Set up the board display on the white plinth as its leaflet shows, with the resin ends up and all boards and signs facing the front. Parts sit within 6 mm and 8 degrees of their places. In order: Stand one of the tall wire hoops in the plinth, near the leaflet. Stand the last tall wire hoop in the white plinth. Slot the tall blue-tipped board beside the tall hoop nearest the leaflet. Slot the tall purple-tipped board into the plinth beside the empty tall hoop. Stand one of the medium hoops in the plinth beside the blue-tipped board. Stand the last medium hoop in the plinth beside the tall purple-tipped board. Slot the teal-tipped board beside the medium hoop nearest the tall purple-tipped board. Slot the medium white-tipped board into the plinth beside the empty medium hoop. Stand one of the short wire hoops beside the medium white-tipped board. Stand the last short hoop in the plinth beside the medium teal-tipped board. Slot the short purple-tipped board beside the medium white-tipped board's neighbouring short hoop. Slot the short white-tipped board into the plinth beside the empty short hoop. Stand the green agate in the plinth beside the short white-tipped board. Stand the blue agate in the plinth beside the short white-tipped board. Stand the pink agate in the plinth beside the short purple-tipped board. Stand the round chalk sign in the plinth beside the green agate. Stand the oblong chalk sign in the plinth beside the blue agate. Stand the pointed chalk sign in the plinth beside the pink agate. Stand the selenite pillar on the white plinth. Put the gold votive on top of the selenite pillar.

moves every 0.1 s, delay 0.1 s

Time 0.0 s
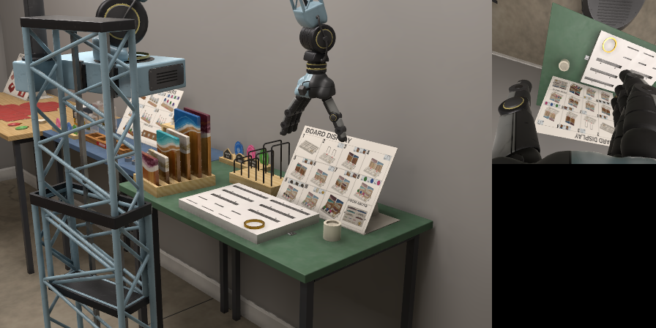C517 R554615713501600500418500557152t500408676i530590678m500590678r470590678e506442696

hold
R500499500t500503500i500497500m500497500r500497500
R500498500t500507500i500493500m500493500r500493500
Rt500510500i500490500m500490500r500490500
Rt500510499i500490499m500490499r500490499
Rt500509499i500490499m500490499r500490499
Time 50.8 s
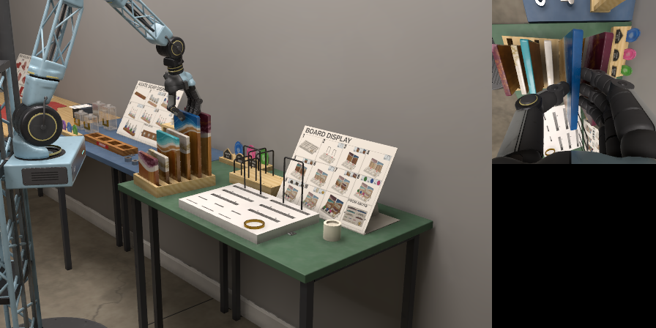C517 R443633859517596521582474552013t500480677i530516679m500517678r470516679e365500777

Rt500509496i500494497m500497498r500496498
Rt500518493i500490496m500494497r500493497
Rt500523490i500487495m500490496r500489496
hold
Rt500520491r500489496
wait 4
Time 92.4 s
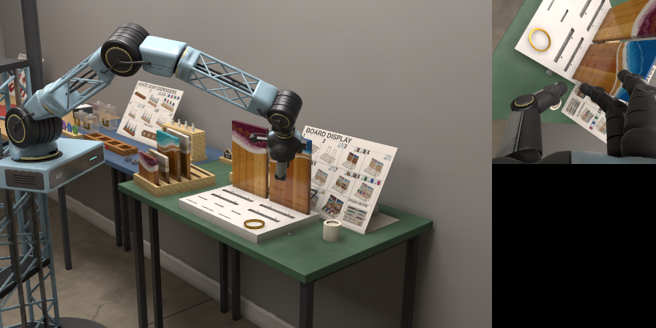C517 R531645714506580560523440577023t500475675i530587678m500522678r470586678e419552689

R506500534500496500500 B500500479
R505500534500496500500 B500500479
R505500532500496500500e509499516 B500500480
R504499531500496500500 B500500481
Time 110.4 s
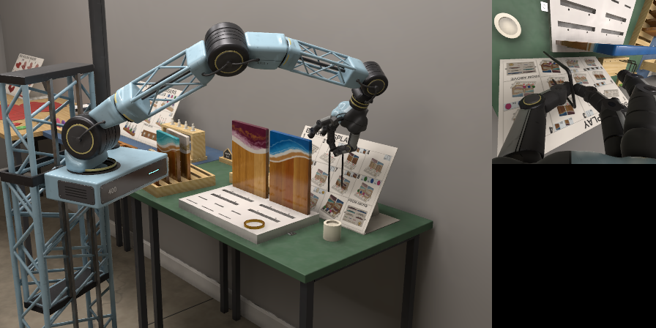C517 R575639749470588537443452567000t500487676i530587678m500506675r470586678e488552691

hold
hold
hold
hold
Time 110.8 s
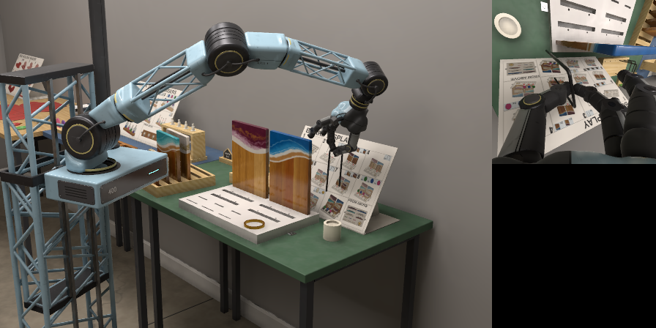C517 R575639749470588537443452567000t500487676i530587678m500506675r470586678e488552691

hold
hold
hold
hold
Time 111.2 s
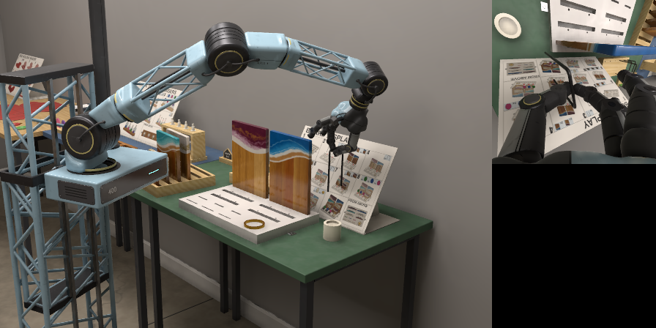C517 R575639749470588537443452567000t500487676i530587678m500506675r470586678e488552691

hold
hold
hold
hold
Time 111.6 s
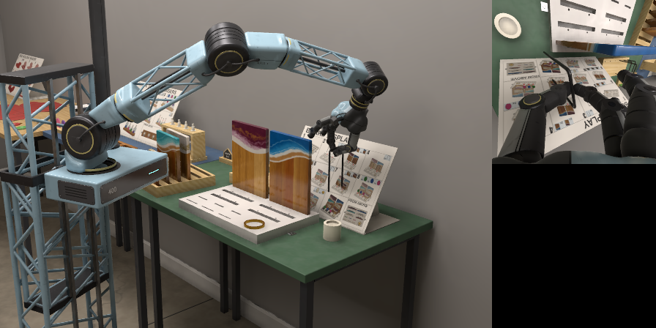C517 R575639749470588537443452567000t500487676i530587678m500506675r470586678e488552691

hold
hold
hold
hold
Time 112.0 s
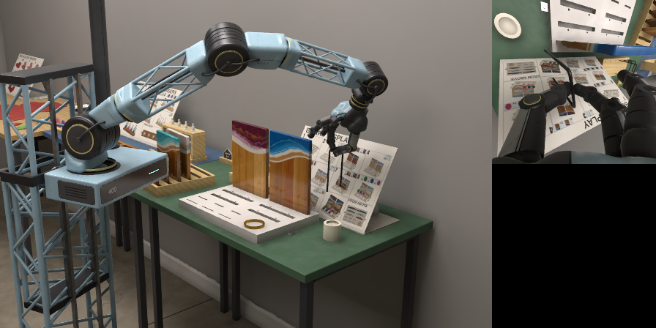C517 R575639749470588537443452567000t500487676i530587678m500506675r470586678e488552691

hold
hold
hold
hold
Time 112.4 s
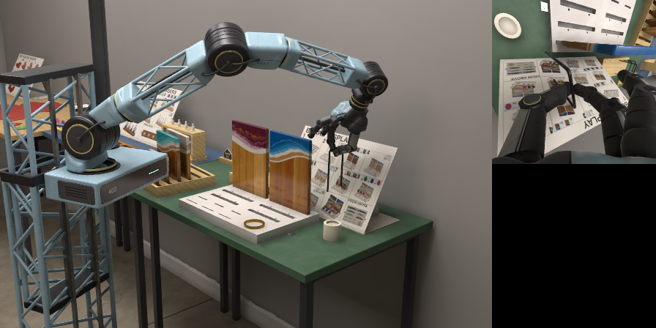C517 R575639749470588537443452567000t500487676i530587678m500506675r470586678e488552691

hold
hold
hold
hold
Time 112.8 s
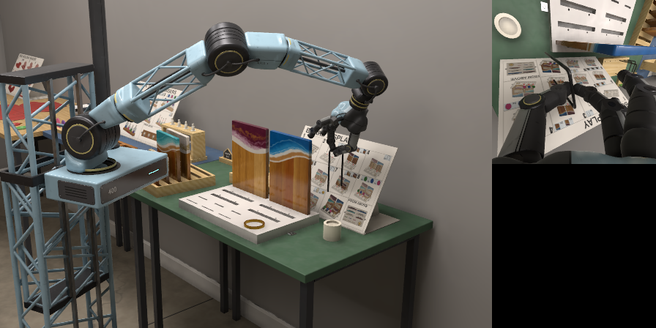C517 R575639749470588537443452567000t500487676i530587678m500506675r470586678e488552691

hold
hold
hold
hold
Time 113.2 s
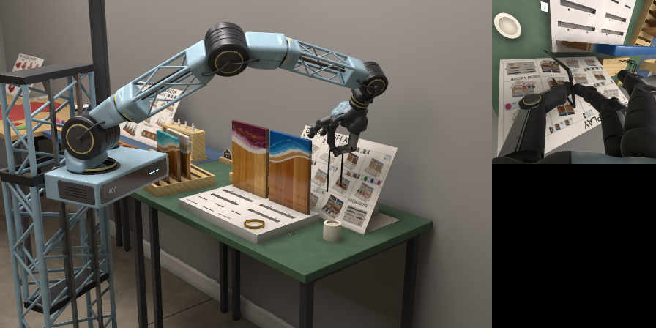C517 R575639749470588537443452567000t500487676i530587678m500506675r470586678e488552691

hold
hold
hold
hold
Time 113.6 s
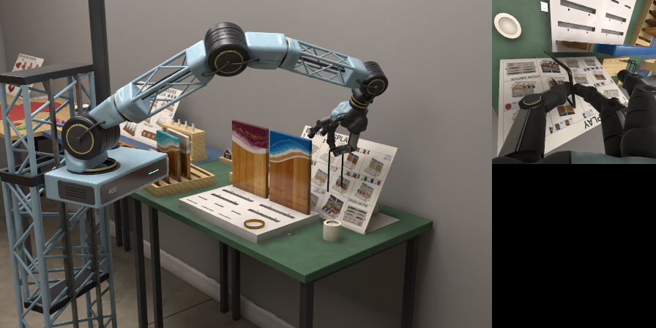C517 R575639749470588537443452567000t500487676i530587678m500506675r470586678e488552691

hold
hold
hold
hold
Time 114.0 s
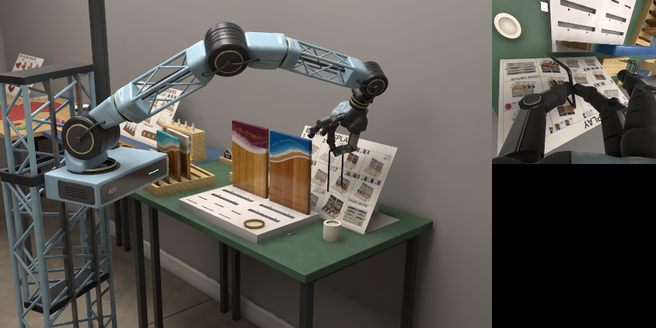C517 R575639749470588537443452567000t500487676i530587678m500506675r470586678e488552691

hold
hold
hold
hold
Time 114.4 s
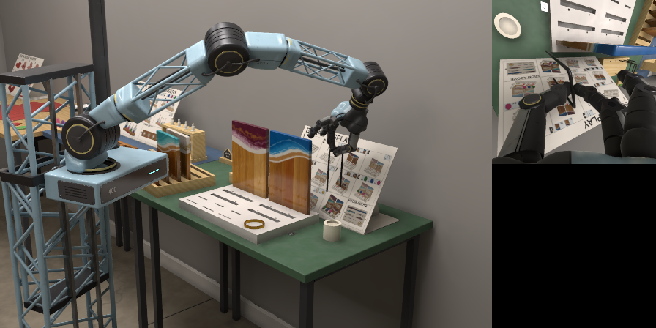C517 R575639749470588537443452567000t500487676i530587678m500506675r470586678e488552691

hold
hold
hold
hold
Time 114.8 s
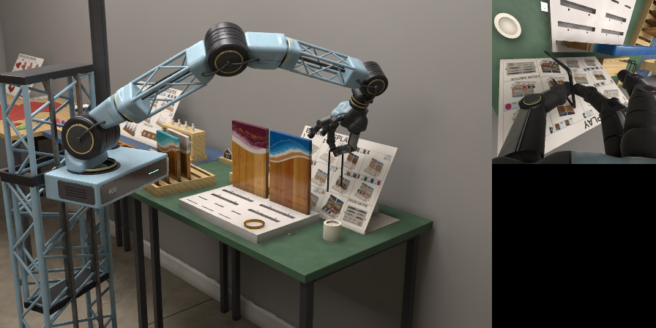C517 R575639749470588537443452567000t500487676i530587678m500506675r470586678e488552691

Ri500498500r500498500
Ri500495501r500494501
Ri500487504r500487504
Ri500487503r500487503
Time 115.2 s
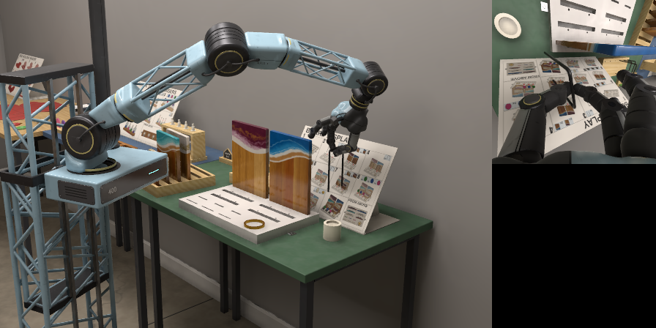C517 R575639749470588537443452567000t500487676i530584679m500506675r470584679e488552691

Ri500487503r500487503
Ri500486502r500486502
Ri500486502r500486502
Ri500486501r500486501
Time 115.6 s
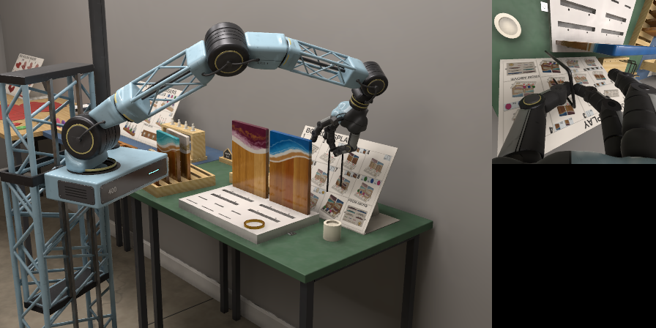C517 R575639749470588537443452567000t500487676i530568682m500506675r470568682e488552691

Ri500486501r500486501
Ri500487500r500487500
Ri500487500r500487500
Ri500487499r500487499
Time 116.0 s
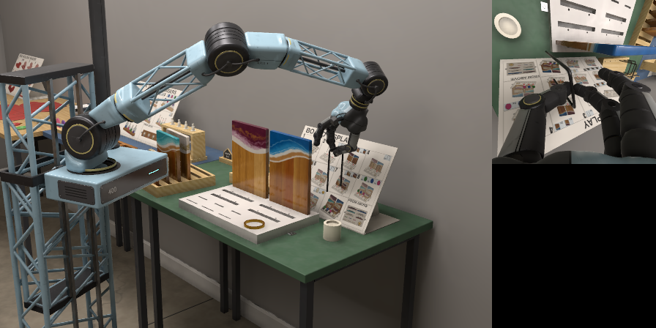C517 R575639749470588537443452567000t500487676i530551684m500506675r470550684e488552691

Ri500487499r500487499
Ri500487498r500487498
R501500497500501500500i500487498r500487498
R503500494500502499500i500487497r500487497
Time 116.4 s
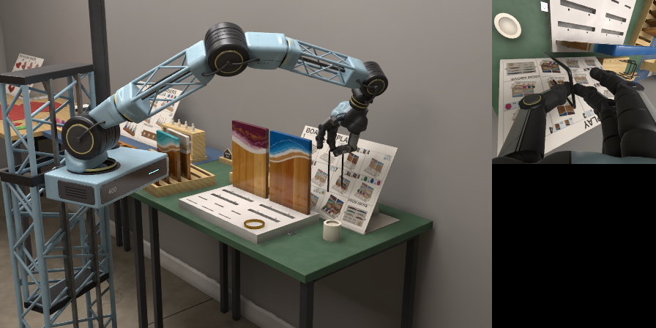C517 R575639749470588537443452567000t500487676i530535682m500506675r470534682e488552691

R504500491500503499500i500488497r500489497
R504499490500504500500i500491497r500492497
R505499488500505500500
R506500486500506500500i500498499
